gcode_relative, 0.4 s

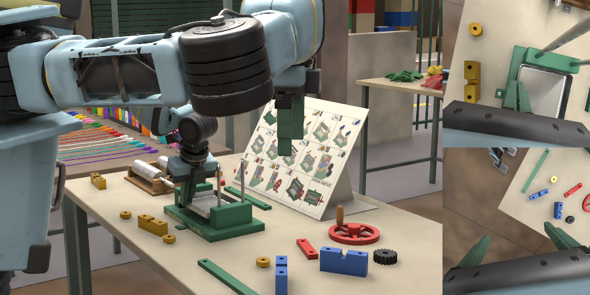R 399 -356 318, 0 0 -100, 72 70 0, 110. L 479 187 57, -1 35 -94, 100 -1 -1, 2. Base. Camera -203 -1179 544, 49 84 -23, 86 -50 -2

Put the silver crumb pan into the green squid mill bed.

T2 G91 G1 X-0.9 Y0.2 Z-16.6 A0.0 B0.0 C0.0 S0.0
